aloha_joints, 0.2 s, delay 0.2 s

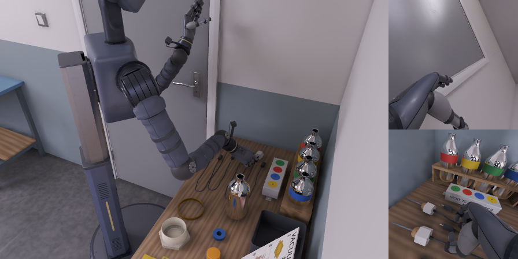R joints 16 20 -42 83 -15 -63 108, 566 -171 32, 33 27 -91, 63 -77 0, 16, tips 17 25 106, 17 69 107, 6 44 74, -10 40 66, -21 39 59. L joints 30 12 -40 133 -86 -56 142, 450 109 694, 69 -35 64, -2 -88 -47, 96, tips 15 12 123, 21 -106 124, 4 -106 125, -13 -107 122, -28 -104 102. Torso joints 796. Base. Camera -112 -1081 987, 33 75 -57, 92 -40 0
[0.526, 0.216, -0.704, 2.319, -1.498, -0.973, 2.470, 1.00, 0.015, 0.012, 0.123, 0.021, -0.106, 0.124, 0.004, -0.106, 0.125, -0.013, -0.107, 0.122, -0.028, -0.104, 0.102, 0.283, 0.342, -0.729, 1.447, -0.264, -1.097, 1.877, 0.17, 0.017, 0.025, 0.106, 0.017, 0.069, 0.107, 0.006, 0.044, 0.074, -0.010, 0.040, 0.066, -0.021, 0.039, 0.059, 0.796, 0.000, 0.000, 0.000]

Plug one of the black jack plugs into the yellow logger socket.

[0.528, 0.215, -0.703, 2.319, -1.496, -0.972, 2.470, 1.00, 0.015, 0.012, 0.123, 0.021, -0.106, 0.124, 0.004, -0.106, 0.125, -0.013, -0.107, 0.122, -0.028, -0.104, 0.102, 0.315, 0.301, -0.751, 1.293, -0.299, -1.005, 1.932, 0.17, 0.017, 0.025, 0.107, 0.017, 0.069, 0.107, 0.006, 0.043, 0.074, -0.010, 0.040, 0.066, -0.021, 0.039, 0.059, 0.795, 0.000, 0.000, 0.001]
